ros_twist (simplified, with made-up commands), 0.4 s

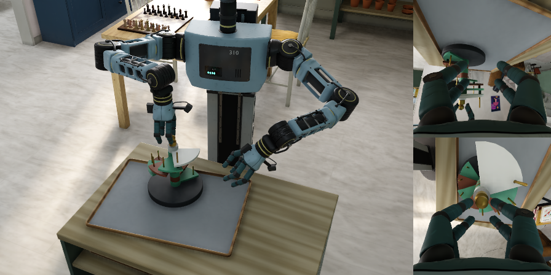R 485 -130 1038, 1 2 -100, 100 9 2, 28, tips 19 -22 131, 19 22 131, -19 22 131, -19 -22 131. L 522 90 941, 15 -69 -71, 98 22 0, 49, tips 18 32 131, 19 -32 131, -19 -32 131, -19 32 131. Base. Camera 1602 237 1889, -79 -16 -59, -20 98 -1

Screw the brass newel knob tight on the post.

right_twist: {linear: {x: 0.030, y: 0.024, z: 0.001}, angular: {x: -0.02, y: 0.00, z: 2.01}}
right_gripper: {position: 0.028}
right_thumb: {thumb_x: 0.000, thumb_y: 0.000, thumb_z: 0.000}
right_index: {index_x: 0.000, index_y: 0.000, index_z: 0.000}
right_middle: {middle_x: 0.000, middle_y: 0.000, middle_z: 0.000}
right_ring: {ring_x: 0.000, ring_y: 0.000, ring_z: 0.000}
left_twist: {linear: {x: -0.030, y: -0.073, z: -0.138}, angular: {x: 0.00, y: 0.01, z: -0.58}}
left_gripper: {position: 0.048}
left_thumb: {thumb_x: 0.000, thumb_y: 0.000, thumb_z: 0.000}
left_index: {index_x: 0.000, index_y: 0.000, index_z: 0.000}
left_middle: {middle_x: 0.000, middle_y: 0.000, middle_z: 0.000}
left_ring: {ring_x: 0.000, ring_y: 0.000, ring_z: 0.000}
cmd_vel: {linear: {x: 0.000, y: 0.000}, angular: {z: 0.000}}
